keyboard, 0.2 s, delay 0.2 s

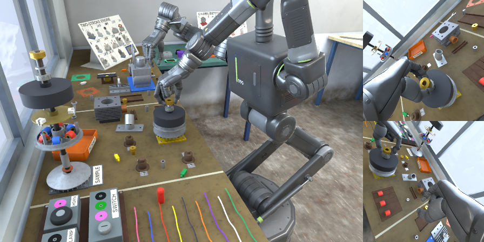R -108 347 1105, 0 100 0, -63 0 -78, 11, tips 15 28 124, 15 65 125, 6 43 74, -10 40 66, -21 39 59. L -39 406 853, 0 100 0, 99 0 17, 25, tips 16 -26 124, 24 -65 126, 6 -66 125, -11 -42 56, -22 -42 51. Base. Camera 555, 1 50 87, 100 -1 0

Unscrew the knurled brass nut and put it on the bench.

L> r1 q24 x15
